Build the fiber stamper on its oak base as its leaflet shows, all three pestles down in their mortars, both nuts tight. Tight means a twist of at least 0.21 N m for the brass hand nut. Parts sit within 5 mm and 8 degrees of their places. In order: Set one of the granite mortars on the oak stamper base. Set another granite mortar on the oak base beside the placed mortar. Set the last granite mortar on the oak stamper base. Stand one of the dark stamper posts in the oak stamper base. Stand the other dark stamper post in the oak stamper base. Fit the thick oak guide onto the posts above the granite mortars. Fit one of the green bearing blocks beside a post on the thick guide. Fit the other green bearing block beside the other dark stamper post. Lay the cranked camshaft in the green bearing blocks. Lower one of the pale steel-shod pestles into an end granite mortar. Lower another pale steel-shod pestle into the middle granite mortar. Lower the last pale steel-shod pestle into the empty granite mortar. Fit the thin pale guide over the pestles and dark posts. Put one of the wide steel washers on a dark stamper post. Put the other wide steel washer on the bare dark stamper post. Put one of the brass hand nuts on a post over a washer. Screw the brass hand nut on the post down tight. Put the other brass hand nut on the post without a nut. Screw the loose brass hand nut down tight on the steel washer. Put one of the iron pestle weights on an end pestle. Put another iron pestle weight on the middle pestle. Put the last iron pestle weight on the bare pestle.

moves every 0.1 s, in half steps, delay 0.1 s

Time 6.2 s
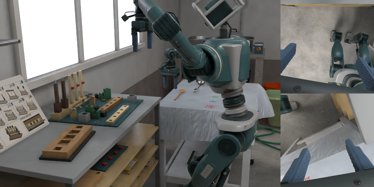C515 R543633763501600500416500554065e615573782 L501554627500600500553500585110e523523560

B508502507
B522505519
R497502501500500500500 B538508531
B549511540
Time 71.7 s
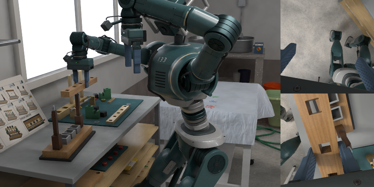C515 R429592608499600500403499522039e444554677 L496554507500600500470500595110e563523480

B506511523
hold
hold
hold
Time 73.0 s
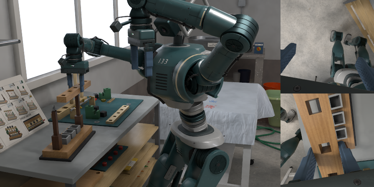C515 R428592598499600500402499518039e440554670 L500554500500600500464500593110e567523477

hold
R497498501
R480500503
R462502506
R454502508
R456506509
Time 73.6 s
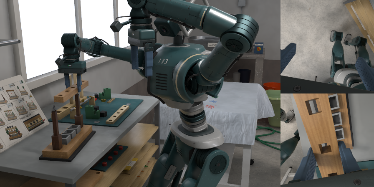C515 R424592598499600500402499518039e440555670 L500554500500600500464500593110e567523477

R469522506502500501500
R485538503
R495542502
R499538502
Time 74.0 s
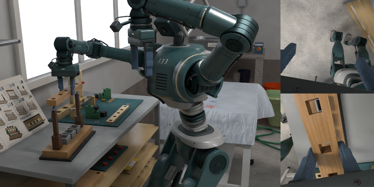C515 R417599600499600501402499518039e439558670 L500554500500600500464500593110e567523477

R500528500
R501520498
R500510500
hold
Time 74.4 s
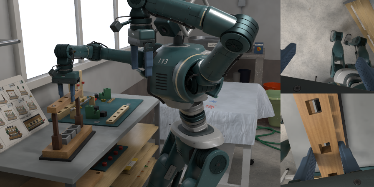C515 R417604600499600501402499518039e439560671 L500554500500600500464500593110e567523477

hold
hold
R500518500
R502538501
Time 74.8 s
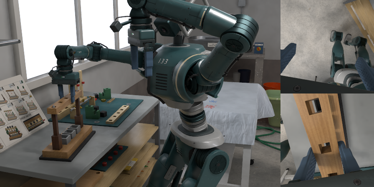C515 R417606600499600501402499518039e439561671 L500554500500600500464500593110e567523477

R502550501
R500550500
R500550500
R500548500
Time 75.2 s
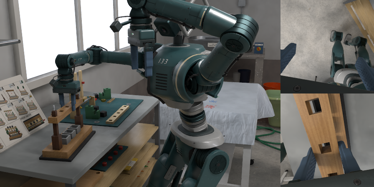C515 R417616600499600501402499518039e439565672 L500554500500600500464500593110e567523477

R500548500
R500548500
R500540500
R500528500e500506500
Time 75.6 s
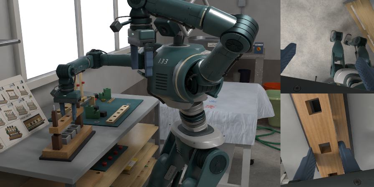C515 R417626600499600501402499518039e439569672 L500554500500600500464500593110e567523477

R502514501e500498500
hold
hold
R500502500
R500502500501500498515
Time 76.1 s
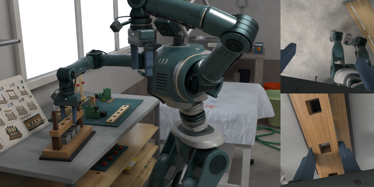C515 R417629600499600501402499518039e439570672 L500554500500600500464500593110e567523477

R500502500500500500512
hold
hold
hold
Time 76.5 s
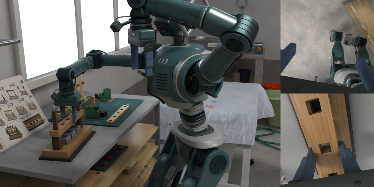C515 R417629600499600500402499518039e439570672 L500554500500600500464500593110e567523477

hold
hold
hold
R500494500
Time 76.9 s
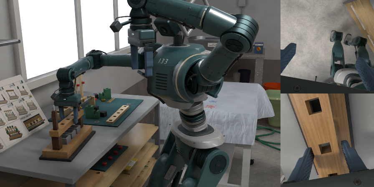C515 R417629600499600501402499518051e439570672 L500554500500600500464500593110e567523477

R500470500
R500440504500502500500
R503418520500510500500
R504408537500520500500
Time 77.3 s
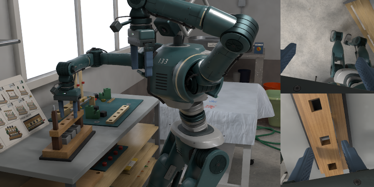C515 R417620600499600500402499519051e439568672 L500554500500600500464500593110e567523477

R507410557501532498500
R508418571501540498500
R510422577500542500500
R509428578500544500500
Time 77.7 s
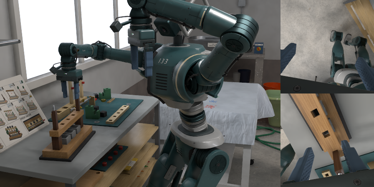C515 R419599616499600500412499547051e446560685 L500554500500600500464500593110e567523477

R509446586501548498500
R510470595503554499500
R512500601502556501500
R512524601500556500500
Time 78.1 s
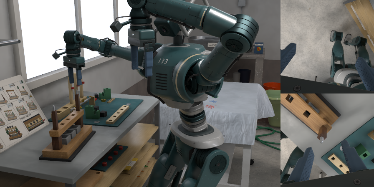C515 R421592633499600501432499573051e453559695 L500554500500600500464500593110e567523477

R509542597501552498500
R510552593501552498500
R510556593502552501500
R510556593502550501500
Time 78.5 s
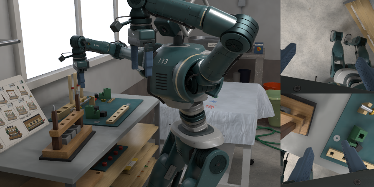C515 R423603657500600501471499596051e472566712 L500554500500600500464500593110e567523477

R510556593500550500500
R511558591500550500500
R510566584500546500500
R508570571500540500500e552510518
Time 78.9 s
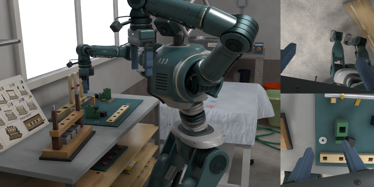C515 R426614674500600501504499600051e484568718 L500554500500600500464500593110e567523477

R504568546502526501500e531510510 Le500504500
R502558522502512501500
R500532504
hold
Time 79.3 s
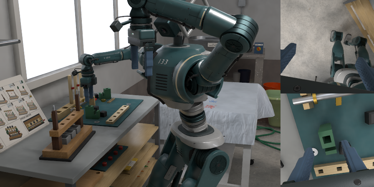C515 R426627683500600501520499598051e491570721 L500553500500600500464500593110e567523477

hold
hold
R500520500
R501542498498500499500
R501552498
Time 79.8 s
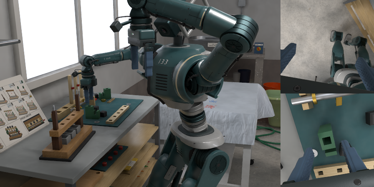C515 R426631682500600501520499598051e491569720 L500554500500600500464500593110e567523477

R500550500
R500538500
R500524500
R500512500
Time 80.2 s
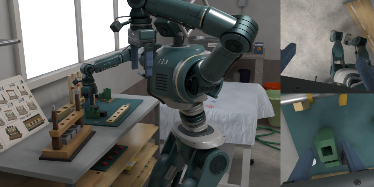C515 R426640682500600500520500598051e490569720 L500554500500600500464500593110e567523477

hold
hold
R500500500500500500467
hold
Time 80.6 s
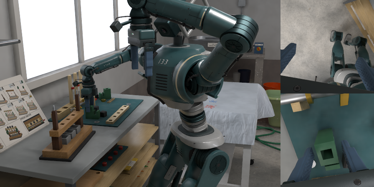C515 R427641682500600500520500598051e490569720 L500554500500600500464500593110e567523477

hold
hold
hold
hold
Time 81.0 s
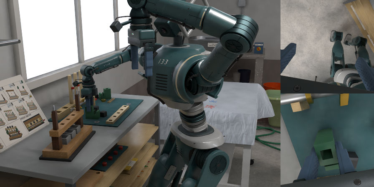C515 R427641682500600500520500598029e490569720 L500554500500600500464500593110e567523477

hold
hold
R500472500
R497442496
R483424481
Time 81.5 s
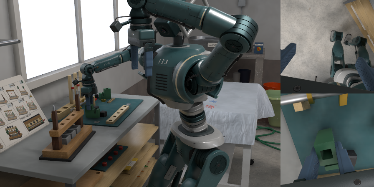C515 R426637682500600500520500598029e490569720 L500554500500600500464500593110e567523477

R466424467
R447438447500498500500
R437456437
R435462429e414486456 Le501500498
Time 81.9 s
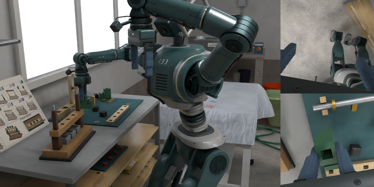C515 R416622672500600500519500598029e478569715 L500554500500600500464500593110e567523477

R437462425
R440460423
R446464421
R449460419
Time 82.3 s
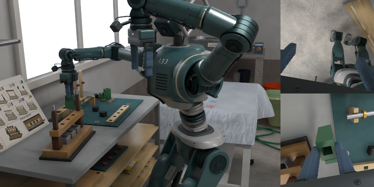C515 R403613655500600500519500598018e461565704 L500554500500600500464500593110e567523477

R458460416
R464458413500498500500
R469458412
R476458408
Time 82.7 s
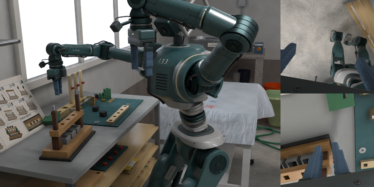C515 R396605639501600500519500598018e451562693 L500554500500600500464500593110e567523477

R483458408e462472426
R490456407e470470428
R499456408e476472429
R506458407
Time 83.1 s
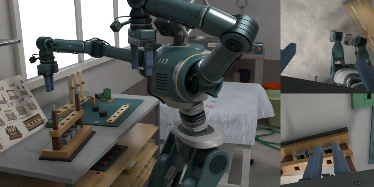C515 R393596619501600500519500598018e442556676 L500553500500600500464500593110e567523477

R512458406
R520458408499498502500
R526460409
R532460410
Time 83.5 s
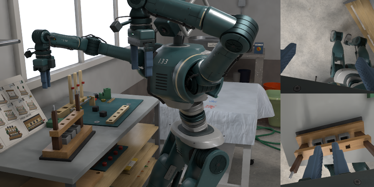C515 R396587598500600500518500598018e438551660 L500554500500600500464500593110e567523477

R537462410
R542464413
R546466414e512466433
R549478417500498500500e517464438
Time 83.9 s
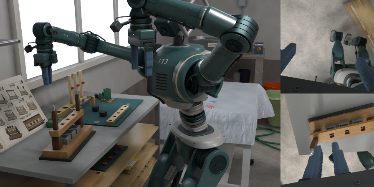C515 R404579579500600500518500598018e438546645 L500554500500600500464500593110e567523477

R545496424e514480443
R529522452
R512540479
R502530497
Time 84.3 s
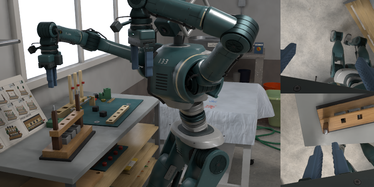C515 R412581566500600500517500599018e440543634 L500554500500600500464500593110e567523477

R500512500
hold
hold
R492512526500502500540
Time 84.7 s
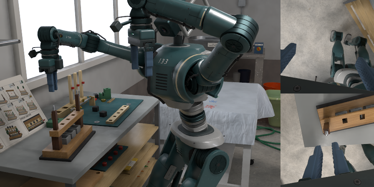C515 R412583565500600500517500599018e440544634 L500554500500600500464500593110e567523477

R486526554500502500540
R480538576500502500540
R477544586500502500540
R477548590501502498540
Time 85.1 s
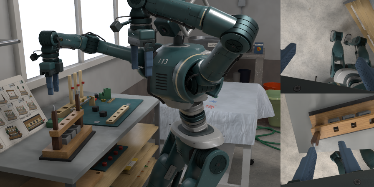C515 R409589578500600500519500598045e438546644 L500554500500600500464500593110e567523477

R477546590501500498538
R477546590500502500500
R476546592
R476548592
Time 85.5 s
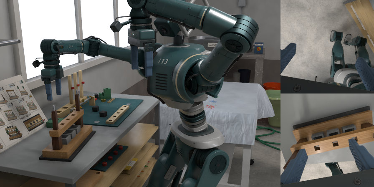C515 R404599597500600500520500598081e438552662 L500554500500600500464500593110e567523477

R477548590500502500500
R477546590
R476546592500502500500
R477546590e523516552
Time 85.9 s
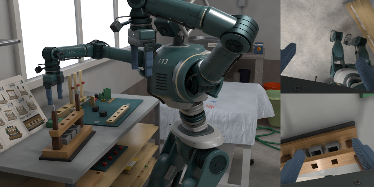C515 R398611620500600500521500598088e443560680 L500554500500600500464500593110e567523477

R475546589500502500500
R475544589
R476546592500502500500
R476548592
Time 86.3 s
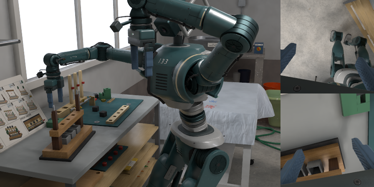C515 R393619637500600500522500598088e448563688 L500554500500600500464500593110e567523477

R475548589502502501500
R477556581502504501500
R481564570
R489564544
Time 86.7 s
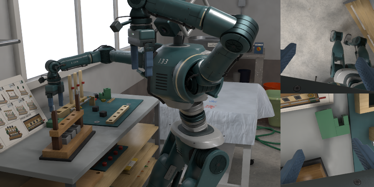C515 R388631656500600500524500597088e452567695 L500554500500600500464500593110e567523477

R496554519
R500530504
hold
R500500500
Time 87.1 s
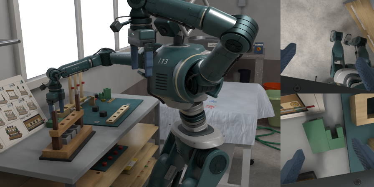C515 R387640660500600500524500597088e453571695 L500554500500600500464500593110e567523477

hold
R500504500
R499520497
R497540496
R497550498
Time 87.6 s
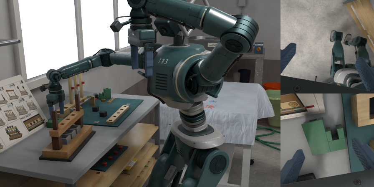C515 R387643659500600500524500597088e452571695 L500554500500600500464500593110e567523477

R500548500e493510492
R500536500e495506493
R500522500e497506496
R500512500
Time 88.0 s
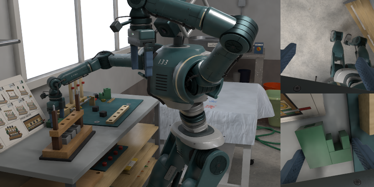C515 R387653659500600500524500597088e451574693 L500553500500600500464500593110e567523477

hold
R500506500498498499460
R500506500498498499460
R500506496498500499460
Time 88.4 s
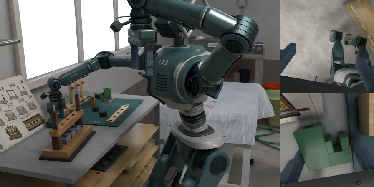C515 R387653660500600501524499597074e451574693 L500553500500600500464500593110e567524477

R499506493498500499460
R501506494498498499490
R502506497498498499490
R502506497498500499490
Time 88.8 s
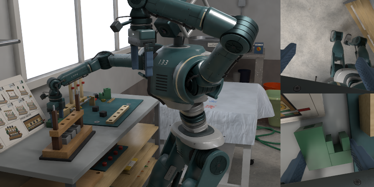C515 R387653660500600501524499597073e450574692 L500554500500600500464500593110e567524477

hold
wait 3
R501478498
R502452497498496499500
R502436497499484502500
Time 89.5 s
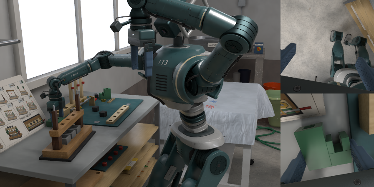C515 R387648659500600500523500597073e451573694 L500554500500600500464500593110e567524477

R505444496500468500500
R505466491500450500500
R508490486500436500500
R510502487500430500500
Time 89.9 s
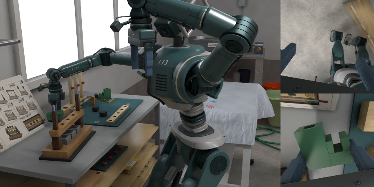C515 R388640657500600500488500599073e452571695 L500554500500600500464500593110e567524477

R510504487500428500500
R510504487500428500500
R511504485500428500500
R511502485498428499500e497496498
